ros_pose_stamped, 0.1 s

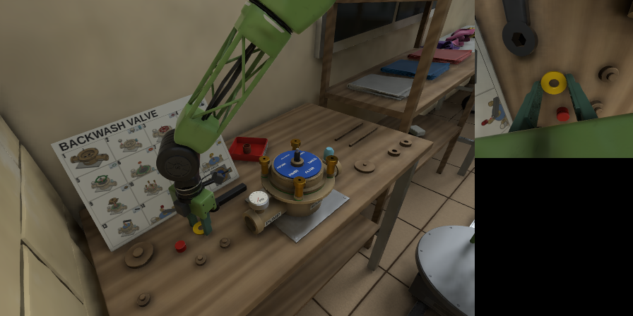R 1070 129 2, 0 0 -100, -81 59 0, 43. Base. Camera 911 567 529, 7 -82 -57, -99 -1 -11
pose: {position: {x: 1.0703, y: 0.1286, z: 0.0019}, orientation: {x: 0.453, y: -0.892, z: 0.001, w: 0.001}}
gripper: {position: 0.0426}
base: {forward: 0.0000, left: 0.0000, turn_left: 0.000}

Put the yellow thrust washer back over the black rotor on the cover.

pose: {position: {x: 1.0696, y: 0.1284, z: 0.0074}, orientation: {x: 0.453, y: -0.892, z: 0.001, w: 0.001}}
gripper: {position: 0.0367}
